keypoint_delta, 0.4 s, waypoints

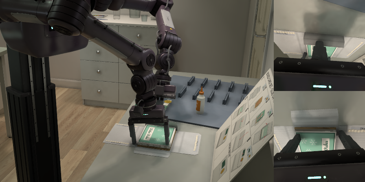R 55 580 1059, 13 99 -3, -97 13 21, 103. L 87 553 1188, -9 90 -42, 98 0 -22, 0. Base. Camera 600, 1 36 93, 100 -2 0

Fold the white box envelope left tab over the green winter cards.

R500509500503499499494499503 L495501474517520558508520560 B500500500
